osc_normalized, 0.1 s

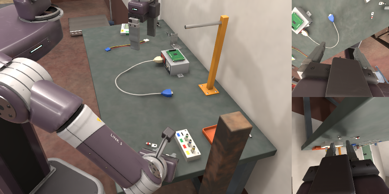R 549 83 35, -9 76 -64, -99 -12 0, 36. L 360 304 254, 0 0 -100, 0 -100 0, 94. Camera 703 -313 606, -37 67 -64, 88 48 0

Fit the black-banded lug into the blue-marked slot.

[-0.001, 0.006, -0.027, 0.000, 0.000, 0.000, 0.51, 0.000, 0.000, 0.000, 0.000, 0.000, 0.000, -1.00]
